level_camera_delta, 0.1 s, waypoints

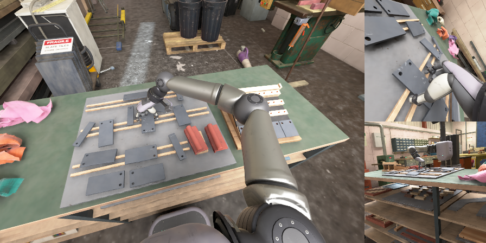R -154 485 383, -1 100 0, -98 -1 -19, 45, tips 13 0 105, 13 79 105, 5 36 62, -8 34 55. Base. Head -14 53. Camera 1343, 0 80 61, 100 0 0

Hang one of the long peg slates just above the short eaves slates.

R499509500500500500501t500501500i499499500m500501500r500500500 B500500500 E503500
